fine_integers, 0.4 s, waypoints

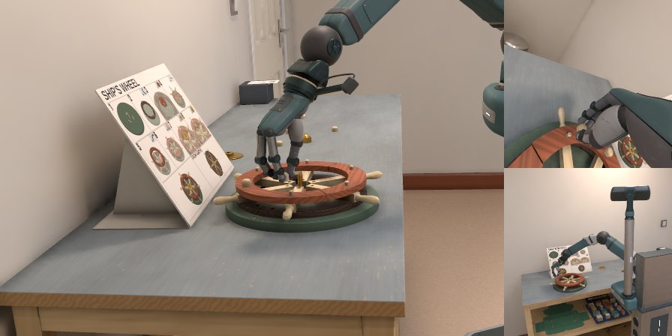R 550 516 101, -1 0 -100, 71 71 -1, 9, tips 15 33 125, 25 56 126, 6 58 125. Base. Camera 341 1669 417, 22 -94 -25, -98 -21 -7
54999,51614,10131,-12003,-28960,112,923,1461,3278,12460,2452,5639,12624,611,5764,12497,0,0,0

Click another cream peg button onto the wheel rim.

54899,51704,9241,-12008,-28940,10,0,1725,4414,12141,2249,4770,12305,595,5371,12303,0,0,0
